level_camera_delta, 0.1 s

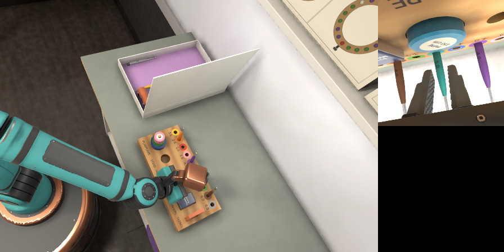R 173 885 271, 77 50 39, -45 0 89, 20. Camera 1743, 16 87 47, 98 -18 0

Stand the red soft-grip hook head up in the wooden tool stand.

R444470510499499504500
